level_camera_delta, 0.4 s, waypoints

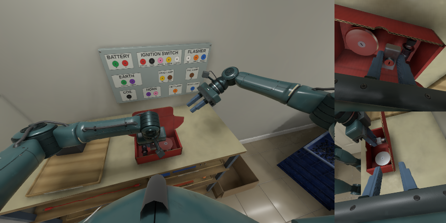R 113 345 421, -74 64 -18, -24 0 97, 34. L -70 475 306, -7 97 25, -97 -1 -24, 28. Base. Camera 553, 0 66 75, 100 0 0

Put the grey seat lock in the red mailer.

R500500500 L498552504500501500490 B500500500
